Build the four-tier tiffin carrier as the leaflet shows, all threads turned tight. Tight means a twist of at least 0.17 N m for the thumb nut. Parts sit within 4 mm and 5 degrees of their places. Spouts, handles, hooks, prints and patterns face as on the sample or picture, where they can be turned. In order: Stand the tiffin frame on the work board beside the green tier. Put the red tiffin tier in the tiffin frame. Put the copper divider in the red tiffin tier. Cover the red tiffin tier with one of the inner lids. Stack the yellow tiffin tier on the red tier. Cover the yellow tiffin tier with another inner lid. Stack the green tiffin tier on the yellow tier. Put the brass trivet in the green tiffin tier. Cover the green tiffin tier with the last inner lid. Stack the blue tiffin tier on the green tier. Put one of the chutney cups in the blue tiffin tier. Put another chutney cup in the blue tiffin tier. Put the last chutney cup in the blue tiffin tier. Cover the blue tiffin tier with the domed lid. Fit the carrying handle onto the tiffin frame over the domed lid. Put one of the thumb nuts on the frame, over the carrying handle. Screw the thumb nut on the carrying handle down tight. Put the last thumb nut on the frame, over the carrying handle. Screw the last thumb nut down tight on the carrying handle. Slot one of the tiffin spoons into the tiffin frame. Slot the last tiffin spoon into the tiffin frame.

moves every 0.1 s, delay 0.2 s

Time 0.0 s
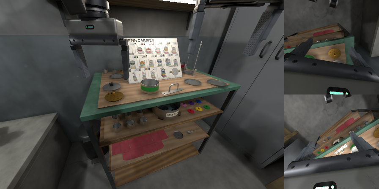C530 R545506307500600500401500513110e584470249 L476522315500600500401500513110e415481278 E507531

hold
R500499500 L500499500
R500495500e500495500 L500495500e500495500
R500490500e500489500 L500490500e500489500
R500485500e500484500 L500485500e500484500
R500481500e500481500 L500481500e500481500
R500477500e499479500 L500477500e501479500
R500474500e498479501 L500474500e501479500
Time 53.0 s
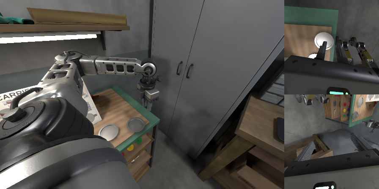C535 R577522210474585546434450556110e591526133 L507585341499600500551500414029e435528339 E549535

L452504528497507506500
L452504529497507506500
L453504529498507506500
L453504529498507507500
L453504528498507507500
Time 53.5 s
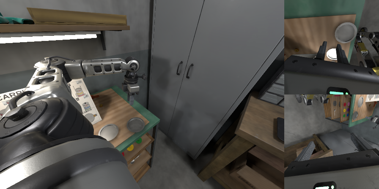C535 R577522209474585546434450556110e591526133 L482588356488599494540499408029e422532331 E549535

L453504528498507506500
L452504529499507506500
L453504529499507507500
L453504529499507507500
L453504530499507507500
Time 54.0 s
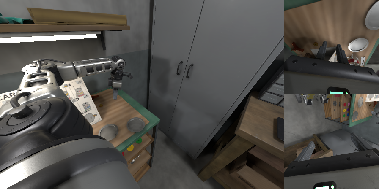C535 R577522209474585546434450556110e591526133 L456590373476597493527500404029e417533327 E549535

L453504530499507507500
L453503530500508507500
L453503530500508507500
L454504530500507507500
L455504530500507507500
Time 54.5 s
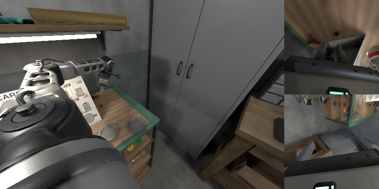C535 R577522209475585546434450556110e591526133 L429592389463593494514499401029e418533328 E549535

L458504529500507506500
L464503525500506505500e520500515
Re499499500 L475502518501505504500e517499511
L486501512
L494500507501502501500
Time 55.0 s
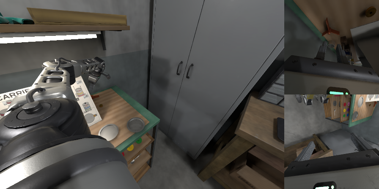C535 R577522209475585546434450556110e591527133 L405594404452588498503499400029e427534334 E549535

hold
hold
hold
L500506500
L499513499500499500500
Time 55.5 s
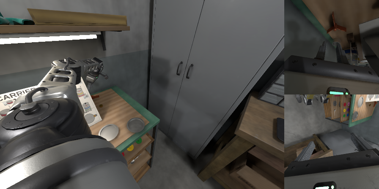C535 R577522209475585546434450556110e590527133 L401595407450587500499500400029e430534336 E549535

L499522498
L499529498501499500500
L499529498
L499525499
L501518500
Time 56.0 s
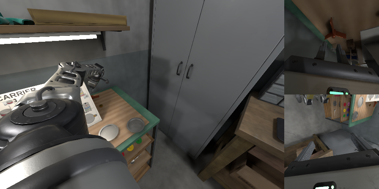C535 R577522209474585546434450556110e590527133 L400605406450587500501500400029e432537337 E549535

L501510500
L500504500
hold
hold
L500500500500500500470
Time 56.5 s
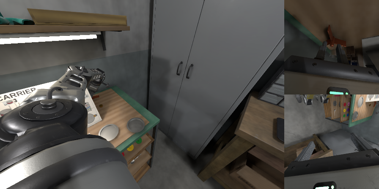C535 R577522209475585546434450556110e590527133 L400612406450587500501501400029e436541339 E549535

hold
hold
hold
L500498500
L501491500
L503485498500501500500
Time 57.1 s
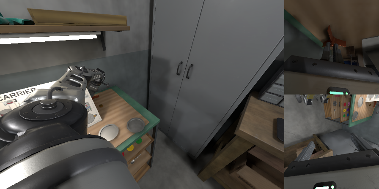C535 R577522209475585546434450556110e590527133 L400612406450587500501501400010e436541338 E549535

L511485492500503500500
L521489486499506500500
L530491480499509500500
L537492476500510500500
L542492473500511500500e478500481
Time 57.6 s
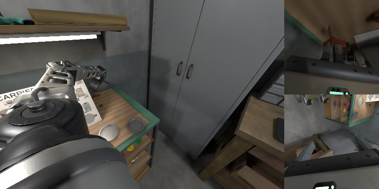C535 R577522210475585546434450556110e591527133 L407606402450587503494500400010e426535334 E549535

L545492472500512500500e483503484
L546492471500512500500e489502488
L546493471499512500500e494500493
L545493471499513500500e498501497
L545493471499513500500e500501500
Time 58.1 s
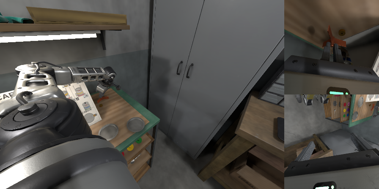C535 R577521209475585546434450556110e591526134 L430600386452586515472502404010e414534324 E549535

L546493470499512500500
L546493470498512500500
L546493471498512500500
L546493471499513500500
L546493471499513500500
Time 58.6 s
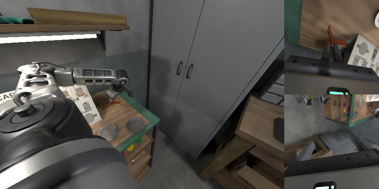C535 R577522210475585546434450556110e591526133 L455596370456586526450501413010e415534325 E549535

L546493471499512500500
L546493471499512500500
L545492471500512500500e534495522
Re499499500 L542493472500512500500e537493520
L539494475500511499500e537493516
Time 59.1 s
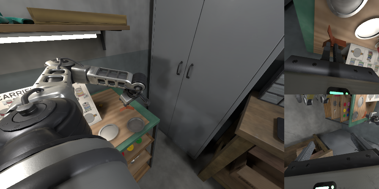C535 R577522209475585546434450556110e591526133 L481592354464586535431500428010e427533335 E549535

L530495481499508499500
L519496488499505500500
L510498494
hold
hold
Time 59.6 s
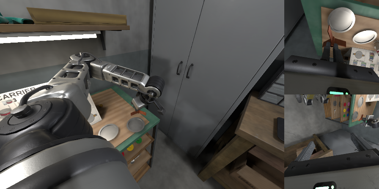C535 R577522209475585546434450556110e591526133 L497588343470586540420500440010e445530342 E549535

hold
B497500500
B489500500
B478500500
B468500500
B459500500
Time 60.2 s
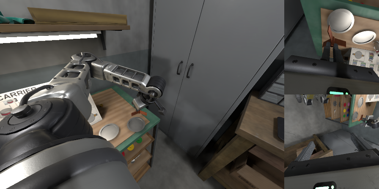C535 R577522210474585546434450556110e590526133 L497589343470587540420500439010e445530342 E549536

B451500500
B445500499
B440500499
B436500500
B435500500
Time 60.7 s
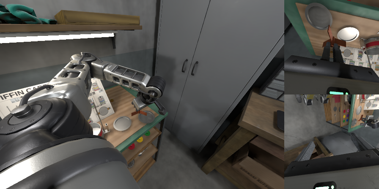C535 R577522210474585546434450556110e591526133 L497589343470587540420500440010e446530343 E549535

B435500500
B437500499
B440500499
B446500500
B453500500
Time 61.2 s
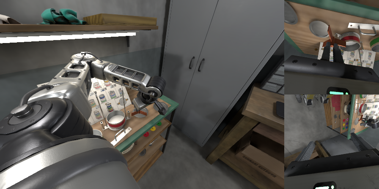C535 R577522210475585546434450556110e591526133 L497588343470587540420500440010e446530343 E549535

B461500500
B469500500
B479500500
B490500500
hold
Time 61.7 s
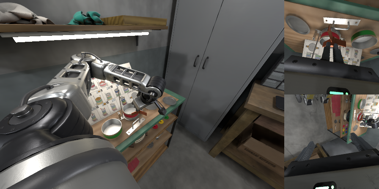C535 R577522209475585546434450556110e591526134 L497588343470587540420501440010e446530343 E549535

hold
hold
hold
hold
hold
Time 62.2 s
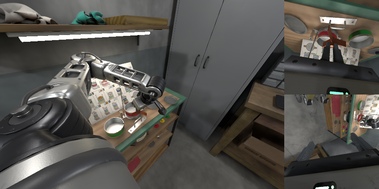C535 R577522210475585546434450556110e591526133 L497588343470587540420500439010e446530343 E549535

L497502507
L492504516499501499500
L485508528498501498500
L480510537499501498500
L479510537
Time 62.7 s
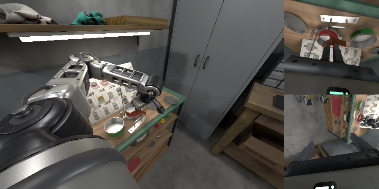C535 R577522210474585546434450556110e591526133 L496589346471587540420500440010e443530342 E549535

L481509531
L488509520
L494510510
L498515503
L500520501
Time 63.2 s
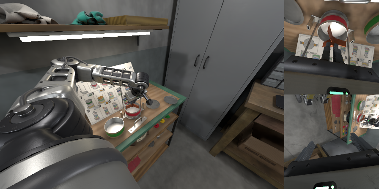C535 R577522209475585546434450556110e591526133 L486595363473588539420501441010e431532337 E549535

L500522500
L500521500
L500517499
L501511500
L501505500
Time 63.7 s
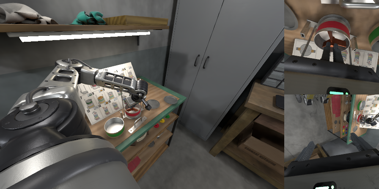C535 R577522209475585546434450556110e591526133 L486605364472588539420501441010e433534337 E549535

hold
hold
L500501499499500500511
hold
L499500500500500499500
